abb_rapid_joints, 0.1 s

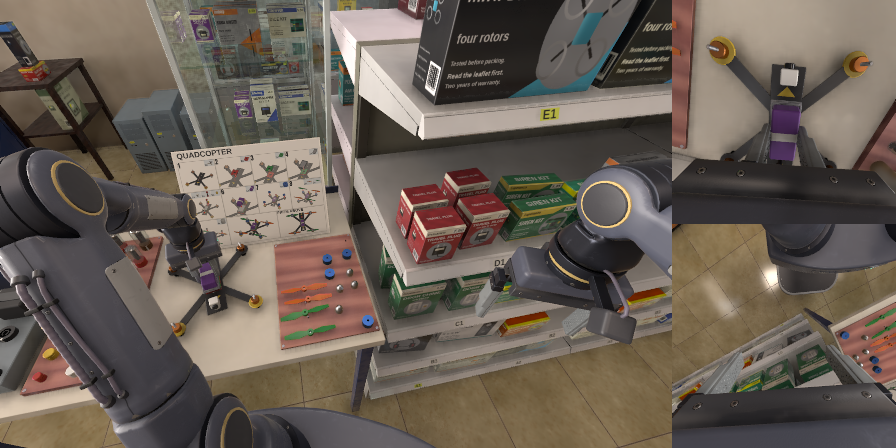R joints -18 -7 3 108 -18 86 23, 306 -206 304, 0 0 -100, 0 100 0, 110. L joints 22 24 -13 100 -16 46 15, 397 441 70, 0 0 -100, -60 80 0, 33. Torso joints 541. Base. Camera 49 17 701, 68 16 -72, 23 -97 0
T_ROB_R: MoveAbsJ [-18.1,-7.1,3.0,108.3,-18.3,86.5,23.4], vmax, fine, tool0;
T_ROB_R: g_MoveTo 110.0;
T_ROB_L: MoveAbsJ [21.6,24.2,-12.6,100.2,-16.4,46.3,14.5], vmax, fine, tool0;
T_ROB_L: g_MoveTo 33.2;
Set_torso [541.2];
Set_base [0.0,0.0,0.0];

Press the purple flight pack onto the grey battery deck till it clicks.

T_ROB_R: MoveAbsJ [-18.1,-7.1,3.0,108.1,-18.3,86.7,23.4], vmax, fine, tool0;
T_ROB_L: MoveAbsJ [21.4,23.8,-12.7,100.5,-16.5,46.3,14.7], vmax, fine, tool0;
T_ROB_L: g_MoveTo 43.2;
Set_base [0.1,0.0,0.0];
